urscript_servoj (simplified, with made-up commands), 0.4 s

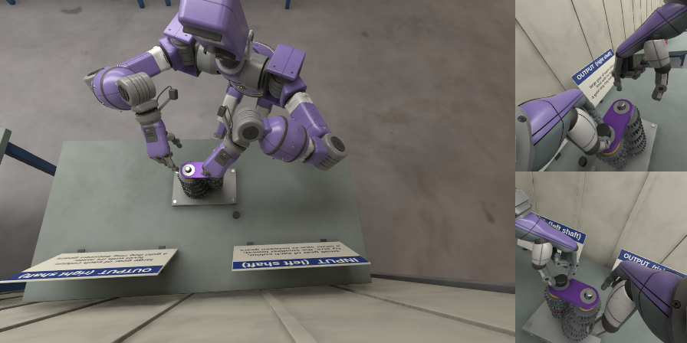R joints 126 33 -54 110 -100 91 -124, 500 -14 243, -10 24 -97, 92 38 0, 43, tips 15 7 125, 15 87 126, 6 43 74, -10 40 66. L joints 125 50 -57 122 82 -87 62, 485 92 218, -5 -26 -97, -97 23 -1, 11, tips 15 -29 124, 16 -65 125, 7 -45 63, -10 -43 56. Torso joints 277. Base. Camera 711 290 944, -35 -8 -93, -36 93 6
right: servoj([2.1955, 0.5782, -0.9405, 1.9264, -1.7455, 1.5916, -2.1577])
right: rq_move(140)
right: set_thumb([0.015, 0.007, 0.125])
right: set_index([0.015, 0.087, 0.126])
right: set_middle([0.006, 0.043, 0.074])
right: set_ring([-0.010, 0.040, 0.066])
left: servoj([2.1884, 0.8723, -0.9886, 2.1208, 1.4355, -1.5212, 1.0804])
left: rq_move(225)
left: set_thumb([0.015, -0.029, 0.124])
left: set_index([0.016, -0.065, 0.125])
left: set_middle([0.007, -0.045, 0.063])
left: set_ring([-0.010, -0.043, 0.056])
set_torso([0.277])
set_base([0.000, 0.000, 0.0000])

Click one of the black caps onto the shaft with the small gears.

right: servoj([2.1998, 0.5758, -0.9396, 1.9198, -1.7435, 1.5935, -2.1609])
right: rq_move(141)
right: set_ring([-0.010, 0.040, 0.065])
left: servoj([2.1836, 0.8875, -1.0231, 2.1404, 1.4185, -1.4874, 1.0900])
left: rq_move(255)
left: set_thumb([0.021, -0.071, 0.103])
left: set_index([0.023, -0.025, 0.104])
left: set_middle([0.007, -0.045, 0.064])
left: set_ring([-0.010, -0.042, 0.057])
set_torso([0.275])
set_base([0.000, 0.000, 0.0001])
